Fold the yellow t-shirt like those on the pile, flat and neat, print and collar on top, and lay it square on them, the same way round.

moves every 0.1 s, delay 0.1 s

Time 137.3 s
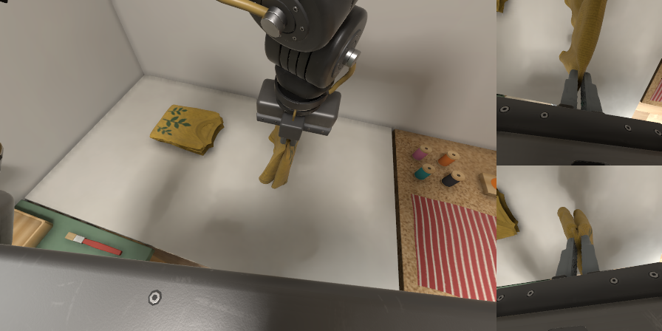C557 R530582349499600498596500471009e577498310 L520582317507597522596500471007e460493316 E506557

B503500511
B504500513
B505500515
B505500516
B505500516
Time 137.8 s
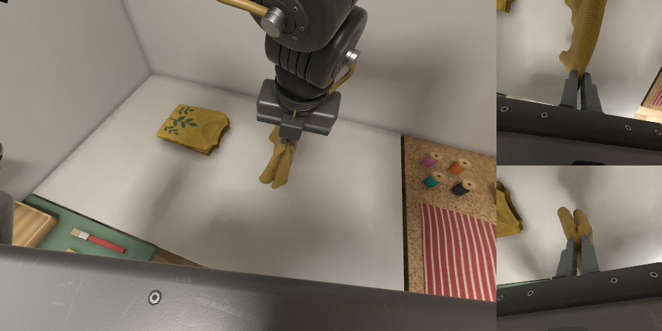C557 R530582349499600498596500471009e577498310 L520582317507597522596500471007e460493316 E506557

B506500516
B506500516
B505500515
B504500513
B503500511
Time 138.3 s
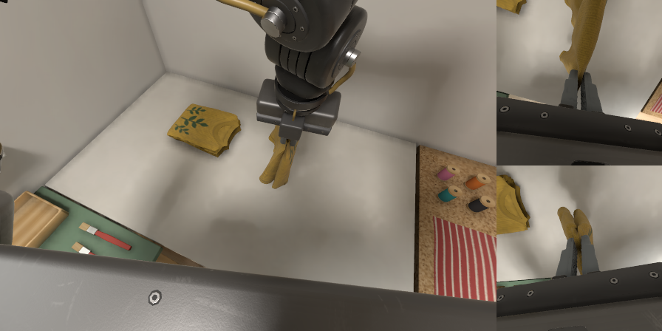C557 R530582349499600498596500471009e577498309 L520582317507597521596500471007e460493316 E506557

B503500508
B502500505
hold
hold
hold
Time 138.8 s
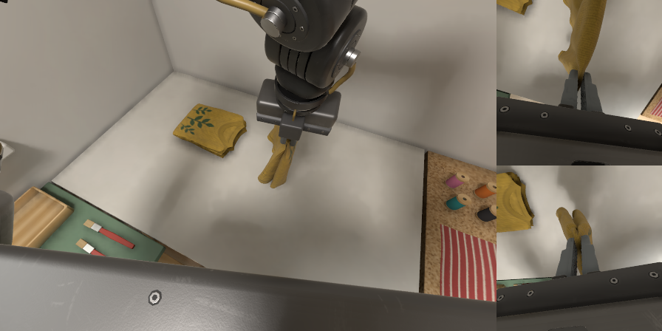C557 R530582349499600498596500471009e577498309 L520582317507597521596500471007e460493316 E506557

hold
hold
hold
hold
hold
